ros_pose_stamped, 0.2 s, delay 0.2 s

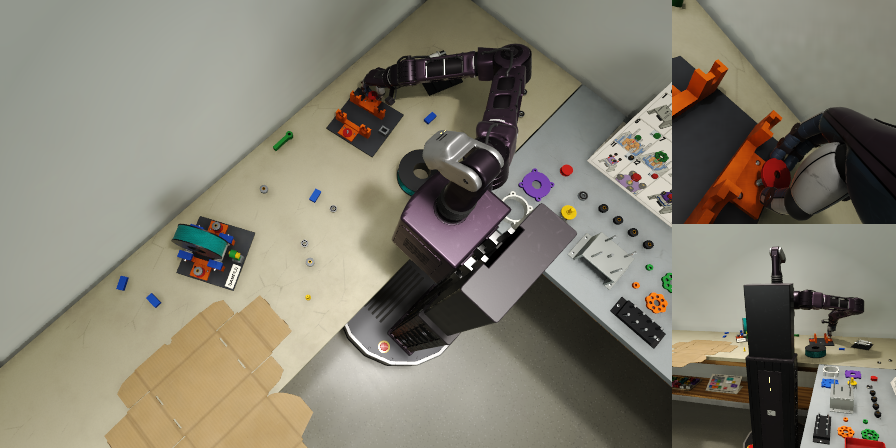R 496 -281 51, 0 -1 -100, 98 18 0, 23, tips 12 21 104, 20 57 105, 5 57 105, -9 36 47, -19 35 42. Base. Camera -6 358 1305, 21 -20 -96, -70 -71 -1
pose: {position: {x: 0.4963, y: -0.2810, z: 0.0511}, orientation: {x: 0.640, y: 0.769, z: -0.004, w: 0.003}}
gripper: {position: 0.0231}
thumb: {thumb_x: 0.0124, thumb_y: 0.0210, thumb_z: 0.1045}
index: {index_x: 0.0205, index_y: 0.0566, index_z: 0.1054}
middle: {middle_x: 0.0050, middle_y: 0.0568, middle_z: 0.1048}
ring: {ring_x: -0.0089, ring_y: 0.0361, ring_z: 0.0467}
little: {little_x: -0.0185, little_y: 0.0354, little_z: 0.0423}
base: {forward: 0.0000, left: 0.0000, turn_left: 0.000}

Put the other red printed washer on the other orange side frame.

pose: {position: {x: 0.4956, y: -0.2819, z: 0.0459}, orientation: {x: 0.639, y: 0.769, z: 0.002, w: -0.005}}
gripper: {position: 0.0077}
thumb: {thumb_x: 0.0139, thumb_y: 0.0313, thumb_z: 0.1022}
index: {index_x: 0.0193, index_y: 0.0497, index_z: 0.1035}
middle: {middle_x: 0.0050, middle_y: 0.0537, middle_z: 0.1037}
ring: {ring_x: -0.0091, ring_y: 0.0363, ring_z: 0.0465}
little: {little_x: -0.0182, little_y: 0.0354, little_z: 0.0422}
base: {forward: 0.0000, left: -0.0001, turn_left: 0.000}
